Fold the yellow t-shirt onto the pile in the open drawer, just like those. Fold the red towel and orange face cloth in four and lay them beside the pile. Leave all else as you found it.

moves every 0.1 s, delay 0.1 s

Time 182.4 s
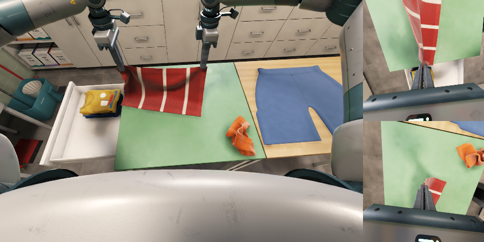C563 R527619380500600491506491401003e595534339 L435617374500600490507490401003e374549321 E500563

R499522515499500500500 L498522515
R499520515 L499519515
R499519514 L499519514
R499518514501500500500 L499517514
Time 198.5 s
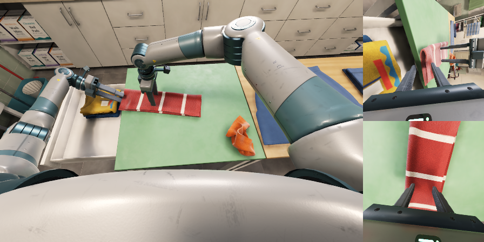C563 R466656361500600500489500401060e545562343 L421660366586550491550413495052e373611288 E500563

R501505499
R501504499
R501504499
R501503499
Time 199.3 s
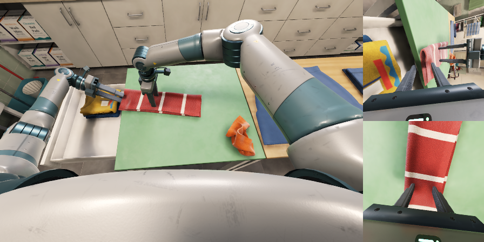C563 R466659361500600500489500401060e545564342 L421660366586550491550413495052e373611288 E500563

hold
hold
hold
hold
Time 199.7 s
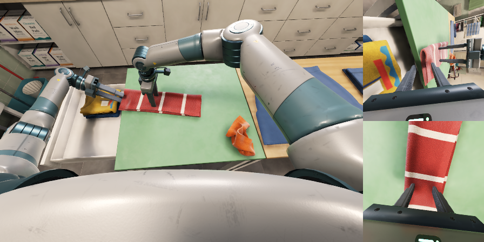C563 R466659361500600500489500401060e545564342 L421659366586550491550413495052e373611288 E500563

hold
R500499499
R498499499
R496499499
R494500500
R492500500
R491500500
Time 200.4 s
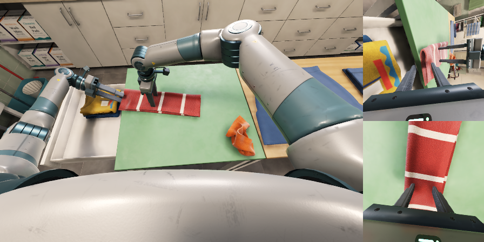C563 R465659362500600500489500401060e543564342 L421660366586550491550413495052e373611288 E500563

R490499500
R490499500
R491499500
R492500500
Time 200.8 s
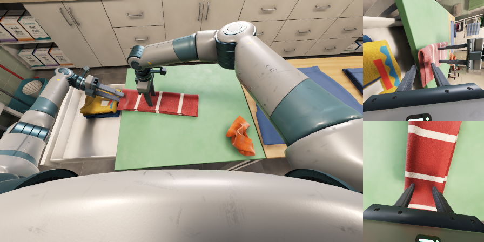C563 R461659362500600500489500401060e539565341 L421660366586550491550413495052e373611288 E500563

R494500500
R495500500
hold
hold
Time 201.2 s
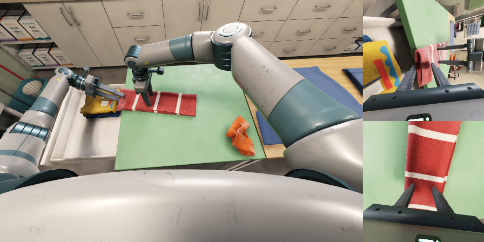C563 R459659362500600500489500401060e537565341 L421659366586550491550413495052e373611288 E500563

hold
hold
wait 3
L501499499500500500494
hold
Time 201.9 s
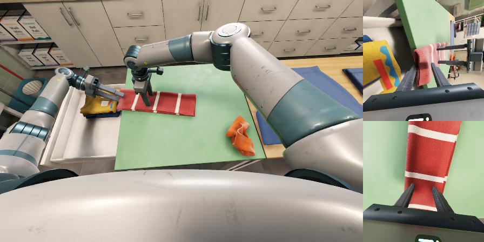C563 R459659362500600500489500401060e537565341 L421660366586550491550413495050e373611288 E500563

L501498499500500500494
hold
L501498499500500500494
hold
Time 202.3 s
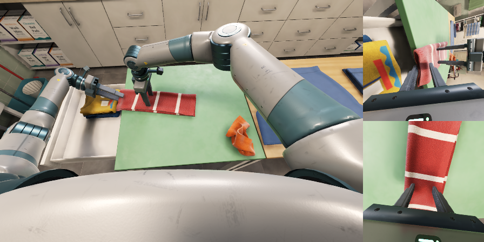C563 R459659362500600500489500401060e537565341 L421659366586550490550413495034e373611289 E500563

L501499499500500500494
hold
L501499499500500500494
hold
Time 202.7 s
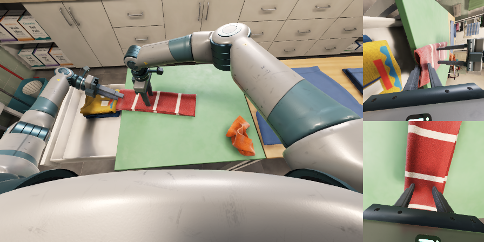C563 R459659362500600500489500401060e537565341 L421659366586550490550413495022e373611289 E500563

L501499499500500500494
hold
hold
hold
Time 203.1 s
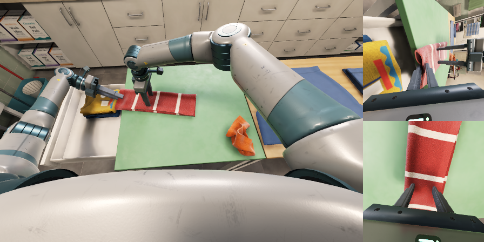C563 R459659362500600500489500401060e537565341 L421660366586550490550413495016e373611289 E500563

L501498499501500500494
hold
L501499498500500501497
hold
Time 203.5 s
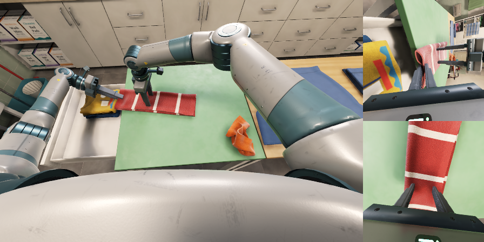C563 R459659362500600500489500401060e537565341 L421659366586550491549413494007e373611289 E500563

L501500499500500501497
L500499499500500500500
L500500499
hold
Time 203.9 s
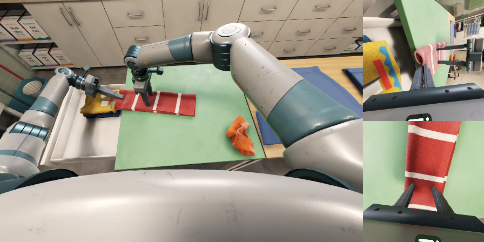C563 R459659362500600500489500401060e537565341 L421659366586550490550413494006e373611289 E500563

hold
L501500499500500501504
hold
hold
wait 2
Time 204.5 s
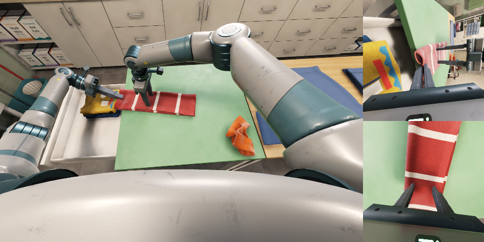C563 R459659362500600500489500401060e537565341 L421659366586550490550413495006e373611289 E500563

R501494499
R501488499
R501482499
R502480499
R503479499
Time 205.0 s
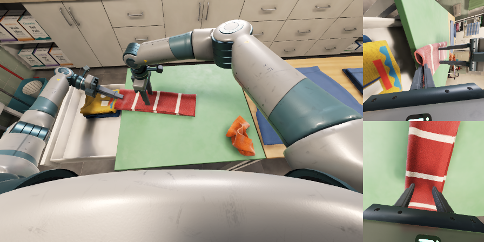C563 R459655362500600500489500401060e538562341 L421659366586550490550413495006e373611289 E500563

R503479499
R504479499
R504479499
R507480499 L504496499500500502500
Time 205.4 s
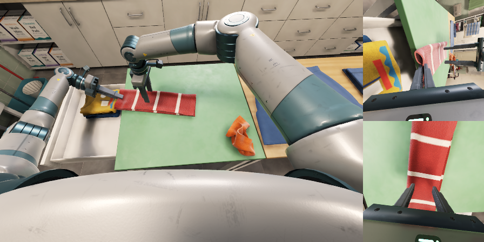C563 R460648362500600500489500401060e540558342 L421659366586550490550413495006e373611289 E500563

R510481498 L507492498501500504500
R516481496 L511487498501500506500
R522481495 L513483497501500506500
R529481493 L514481497501500507500
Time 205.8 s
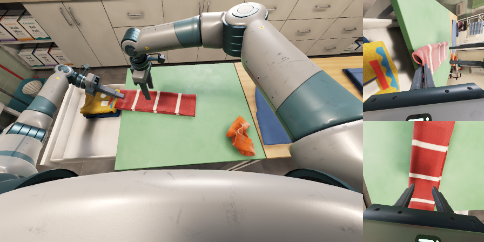C563 R464642361500600500489500401060e545554343 L424656365583555491554416494006e371610287 E500563

R534481492 L515479497501500507500
R540482491 L516478497501500508500
R545482489 L517477497501500509500
R550483488 L518476497501500510500
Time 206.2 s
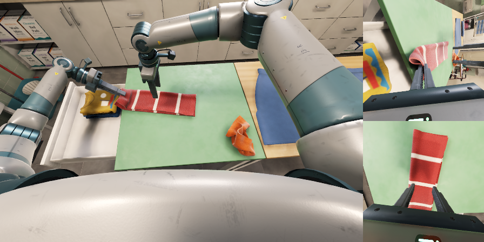C563 R476636359500600500489500401060e558549345 L428650365578562491562422493006e368607286 E500563

R554482487 L519475497501500510500
R557483486 L521474497501500511500
R559483485 L522473497501500511500
R560484485e556485491 L522472496502500512500
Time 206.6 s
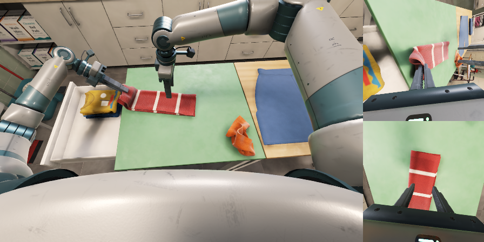C563 R493631355499600501489500401060e576544344 L434642364570571492571430492006e366603288 E500563

R559484484 L523472496502500513500
R557484484 L524473496502500513500
R554484484 L525473496501500514500
R552484484499499500500 L526474496501500514500
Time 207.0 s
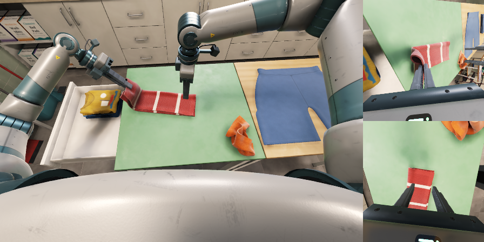C563 R512626350499600500489500401060e595539340 L442633363559581494580441491006e367599293 E500563

R551484484 L526475496501500515500
R550484483499498500500 L527476496502500515500
R549485483500498499500e545489477 L528477496502500515500
R548485483500498499500e544488475 L529479496502500515500e524484536
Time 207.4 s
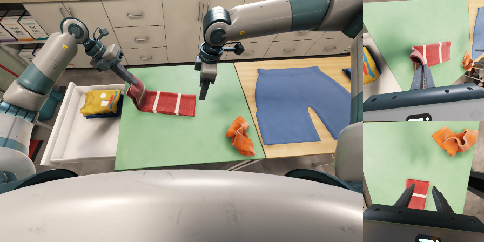C563 R528621345499600500491500400060e611536332 L450625362544590495589456490006e371595303 E500563

R548486482500498499500 L528482496501500516500e524477538
R548486482500498500500 L529484496501500516500e524471539
R547486481500498500500 L529487496502500517500e525467539
R547486481 L529489495502500516500e527466538
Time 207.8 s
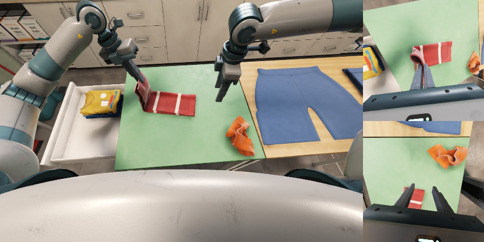C563 R544616339499600501494500400060e626533322 L460620361527596497596473490006e379587315 E500563

R546486481499498499500 L529492495502500516500e531466537
R544487481 L529495495502500516500e535467536
R542488481500498500500 L529499496502500517500e539468535
R542489481500498500500 L528502496502500517500e542470533
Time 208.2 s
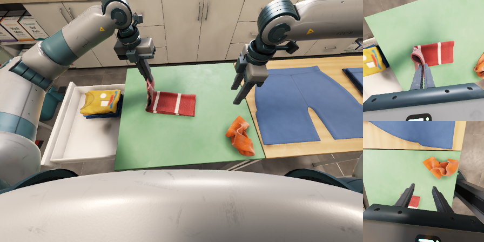C563 R558612334499600500495500400060e640532310 L469619360509600499599491489006e389576327 E500563

R541490481 L528504496502500516500e545470531
R539490481 L528507495502500516500e546471528
R537490482500499499500 L528509495502500516500e549471526
R536490482500498499500 L527513496501500516500e551474523
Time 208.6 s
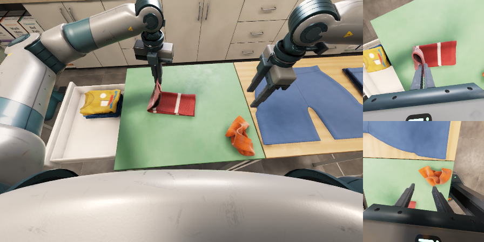C563 R572609328499600500497500400060e650533296 L478621359490599501599510490006e404566337 E500563

R534491483 L527515496501500515500e553476520
R533491483 L526517496502500515500e555478517
R531492484500499500500 L525518496502501514500e556480514
R529492485 L524519496502501514500e558483511
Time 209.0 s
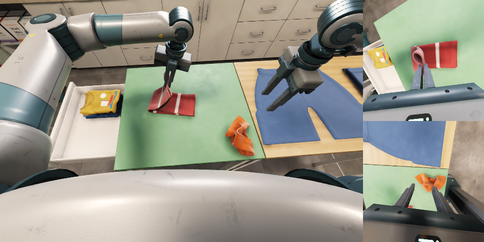C563 R583606322499600501499501400060e658534282 L487626358473596503596528490006e422558343 E500563

R526493486500499500500 L524521496502500514500e559484508
R517495490 L524522496502500514500e561486505
L523522496502500513500e562489502
L521522496502500512500e561492499
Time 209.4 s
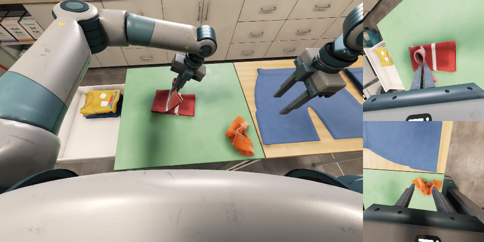C563 R590605319499600501500501400060e662536273 L495634357457590504590543490006e442553345 E500563

R499499499 L520522497502500512500e560497496
L519522497502500511500e556504493
L519521497501500511500e553514491
L518520497501500510500e549518489
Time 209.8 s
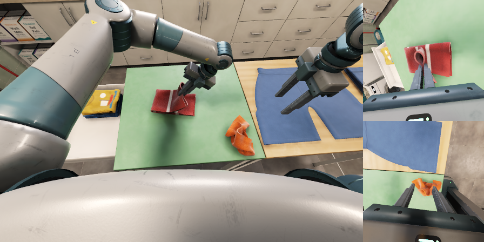C563 R590605319499600500500500400060e662536273 L502641356446584505583555491006e460553343 E500563

L517521496502500510500
L516519497502501509500
L514518497502501509500
L513516497501500508500
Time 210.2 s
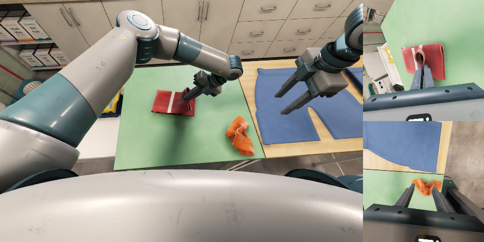C563 R590605319499600500500500400060e662536273 L508648356437577506577564492006e474560339 E500563

L512515497501500507500
L511514498501500506500
L510512498501501505500
L506508498501500504500
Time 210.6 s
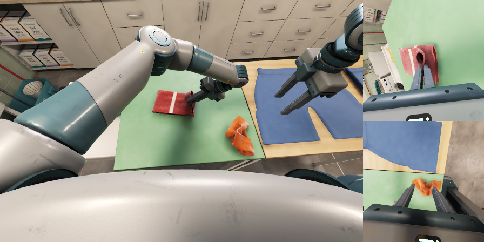C563 R590605319499600500500500400060e661536273 L512653355431572507572569492006e484566335 E500563

hold
L500500499
hold
hold
L499499499
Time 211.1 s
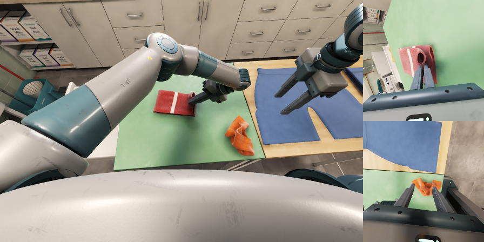C563 R590605319499600500500500400060e661536273 L513655355430571507570571493006e486568333 E500563

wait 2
R498498499 L497499499
R497498499
L497499499
hold
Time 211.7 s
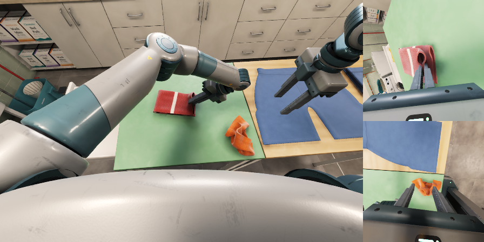C563 R589604319499600500500500400060e661536274 L512655355430571507570571493006e486567333 E500563

hold
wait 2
R499499499 L499498499500500500511
L499496499500500499523
L499495499500501498500
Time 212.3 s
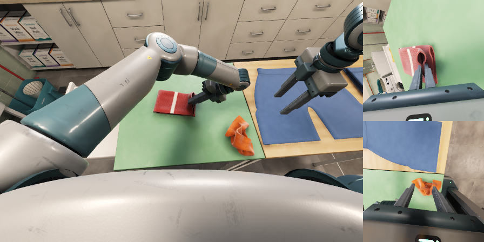C563 R589604319499600500500500400060e661536274 L512654355430571507570571493028e486567333 E500563

L500494499500501498512
L500495499500500498500
L500495499500500498500
L501496499500500497500
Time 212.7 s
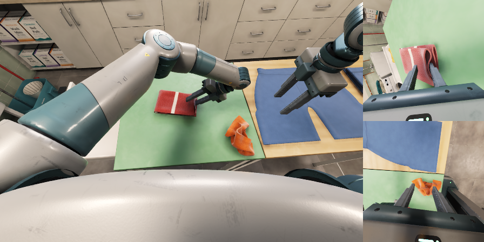C563 R589604319499600500500500400060e661536274 L513653355431572507572569492040e484566335 E500563

L502496498500500495500
L506497498499500493500
L509497498499500491500
L513497498499500490500
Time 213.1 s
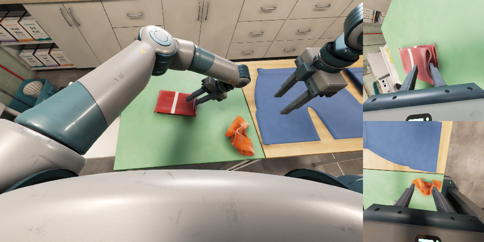C563 R589605319499600500500500400060e661536274 L514652355435576507575565492041e481564336 E500563

L515498497499500489500
L515498497499500489500
L514497497499500489500
L511495498499500488500
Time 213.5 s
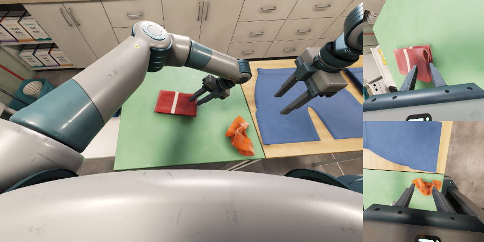C563 R589605319499600500500500400060e661536274 L519652354445583506583556491041e478562338 E500563

L509494498499500487500
L506491498498500486500
L505488498498500485500
L505485499498500485500
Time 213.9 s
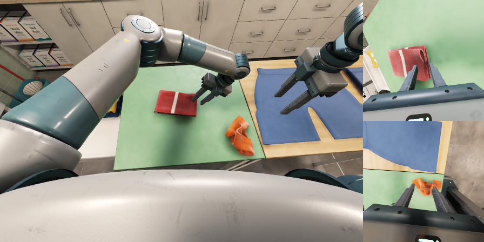C563 R589605319499600500500500400060e661536274 L522650354458590505590543490041e470559341 E500563

L505483499498500485500
L505482498498500486500
L504482498499500487500
L502487499499499491500
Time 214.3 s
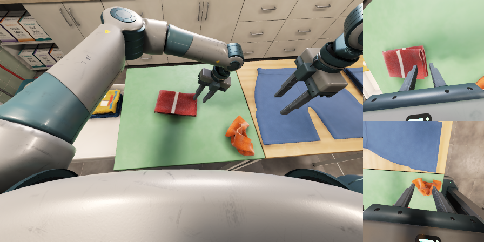C563 R589604319499600500500500400060e661536273 L524645354473596503596527489041e459556343 E500563

L500492499
hold
hold
hold
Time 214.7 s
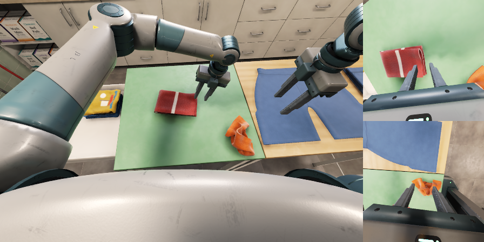C563 R590604319499600500500500400060e662536273 L525642354479598502597521490041e457555344 E500563

R499499499500498499500 L496496499500500498526
R498499499500497499500 L492493499500500497500
R497499499500495499500 L489490499500500495500
R496499500500495500500 L487490499500500495500
